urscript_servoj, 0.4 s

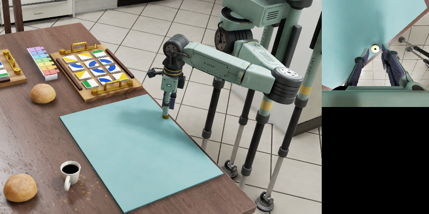R joints -78 95 80 140 80 93 -15, 533 39 54, 0 0 -100, -74 -67 0, 34. Torso joints 574. Base. Camera 1369 1023 986, -51 -63 -59, -82 57 11
servoj([-1.3546, 1.6500, 1.4034, 2.4388, 1.3934, 1.6161, -0.2557])
rq_move(184)
set_torso([0.574])
set_base([0.000, 0.000, 0.0000])

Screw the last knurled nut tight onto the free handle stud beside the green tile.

servoj([-1.3517, 1.6473, 1.4156, 2.4381, 1.4057, 1.6120, -0.2549])
